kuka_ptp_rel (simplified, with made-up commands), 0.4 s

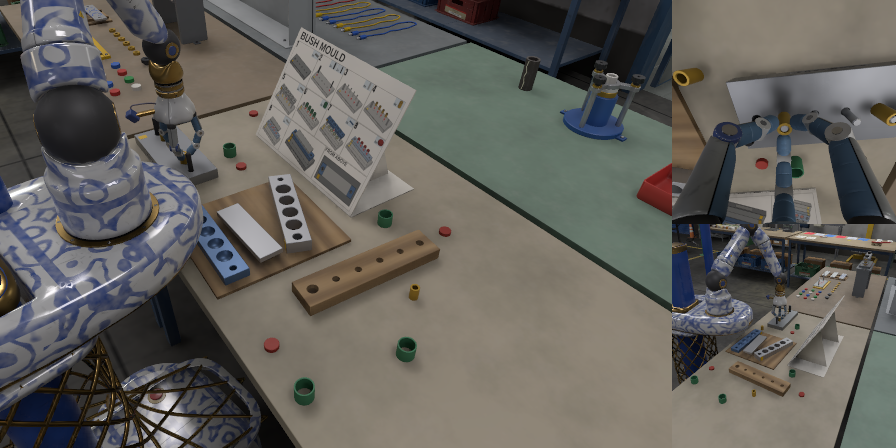R joints -66 38 -30 125 41 27 -39, 345 241 59, 1 0 -100, 73 69 1, 17, tips 0 -15 146, 15 8 147, -15 8 146. Torso joints 577. Base. Camera -172 -701 707, 58 50 -64, 68 -73 3

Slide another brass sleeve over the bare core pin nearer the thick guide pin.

PTP_REL {A1 -1.53, A2 -3.77, A3 -5.02, A4 -1.95, A5 -5.80, A6 5.95, A7 3.05}
GRIP(33.3)
SET_thumb({thumb_x 0.0, thumb_y -8.5, thumb_z 0.3})
SET_index({index_x 6.6, index_y 3.7, index_z 0.2})
SET_middle({middle_x -6.2, middle_y 3.7, middle_z 0.2})
